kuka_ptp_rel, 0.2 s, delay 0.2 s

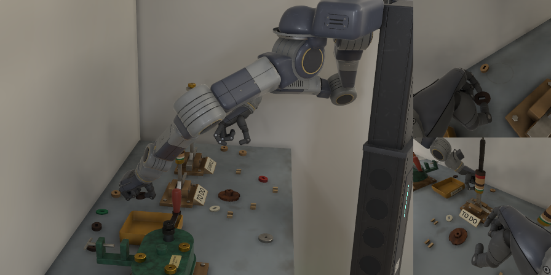R joints 61 40 -100 102 66 -55 5, 375 -12 134, -33 38 -86, 76 65 0, 24, tips 16 20 106, 16 74 108, 7 43 74, -10 40 66, -21 39 60. L joints 63 70 -129 76 50 -6 66, 525 278 35, 6 -40 -91, -99 -13 0, 13, tips 17 -26 107, 17 -65 108, 7 -44 63, -10 -41 57, -22 -41 51. Torso joints 660. Base. Camera -434 1482 782, 49 -80 -34, -85 -52 1

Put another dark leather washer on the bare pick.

R: PTP_REL {A1 -0.06, A2 0.00, A3 0.05, A4 -0.08, A5 0.04, A6 0.01, A7 -0.04}
L: PTP_REL {A1 5.35, A2 -2.06, A3 6.66, A4 11.34, A5 -6.15, A6 -13.38, A7 4.36}
L: GRIP(0.0)
L: SET_ring({ring_x 0.4, ring_y -1.7, ring_z -0.8})
L: SET_little({little_x -0.5, little_y -1.2, little_z 0.0})
